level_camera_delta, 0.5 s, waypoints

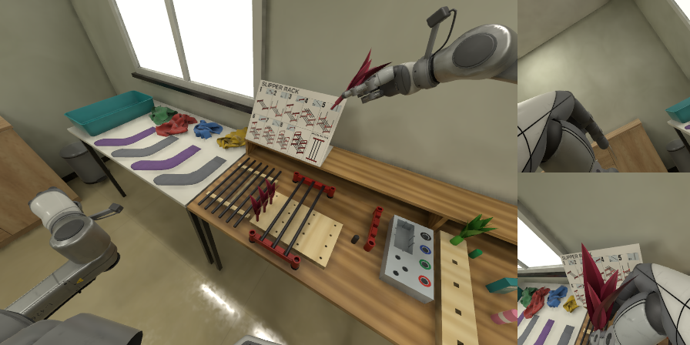R 235 203 516, -86 49 16, 34 32 88, 0, tips 17 40 134, 18 61 135, 7 49 68, -11 47 60. L -553 453 349, -55 68 48, 63 72 -30, 14, tips 15 -29 134, 17 -72 135, 7 -47 80, -11 -44 71. Base. Camera 713, 0 69 73, 100 0 0

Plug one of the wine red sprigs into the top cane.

R501500499t501510496i501489496m500499500r500499500 L501499500500500500499t500500500i500500500m500500500r500501500 B464393465
